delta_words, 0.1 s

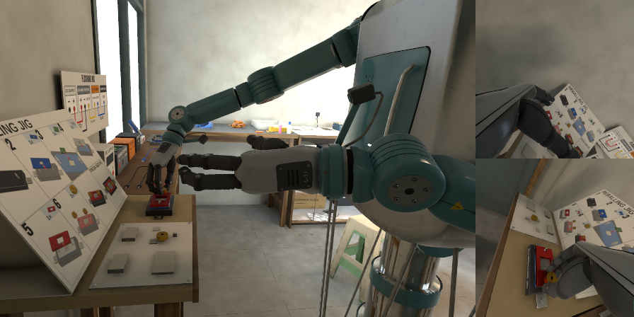R -205 306 789, -1 100 0, -46 -1 -89, 20, tips 15 29 125, 24 63 126, 6 64 126. L -17 90 387, -62 1 78, 77 -21 61, 96, tips 15 12 123, 21 -106 124, 4 -106 125. Camera 347, 1 25 97, 100 -6 0

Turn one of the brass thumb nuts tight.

R down 1 tipaway 0 close 17t503524491i498491496m500488494 L right 0
